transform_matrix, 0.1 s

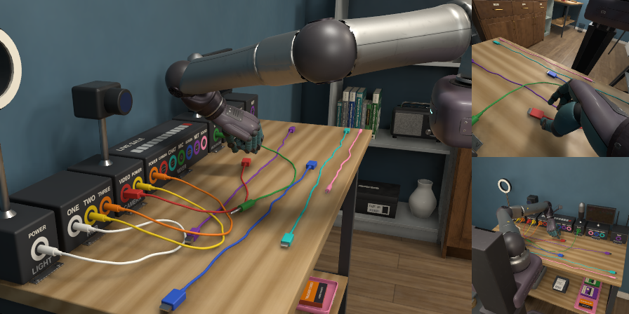R 549 -33 849, 9 -44 -89, -98 -20 0, 17, tips 15 24 124, 15 70 125, 7 43 74, -10 40 66, -21 39 59. Base. Camera 184 998 1196, 33 -89 -32, -94 -35 0
matrix: 0.176 -0.980 0.090 0.549 -0.873 -0.198 -0.445 -0.033 0.454 0.000 -0.891 0.849; gripper: 0.017; thumb: 0.015 0.024 0.124; index: 0.015 0.070 0.125; middle: 0.007 0.043 0.074; ring: -0.010 0.040 0.066; little: -0.021 0.039 0.059
base: 0.000 0.000 0.000

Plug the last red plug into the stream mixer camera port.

matrix: 0.178 -0.980 0.090 0.551 -0.873 -0.199 -0.444 -0.037 0.453 0.000 -0.891 0.845; index: 0.015 0.069 0.125
